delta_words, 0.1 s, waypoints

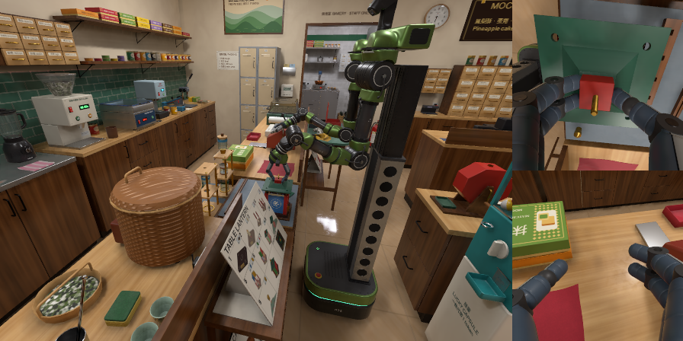R 146 472 1731, -74 53 41, 40 -14 90, 65, tips 0 -42 145, 12 41 146, -12 41 146. L 116 529 1038, 4 100 -1, -97 4 22, 28, tips 0 21 144, 12 -24 146, -12 -24 146. Base. Camera 1611, 1 42 91, 100 -1 0

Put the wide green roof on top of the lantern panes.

R right 0 open 1t500500500i500500500m500500500 L down 18 tipaway 0 close 14t500478491i500519493m500521493 B500501500
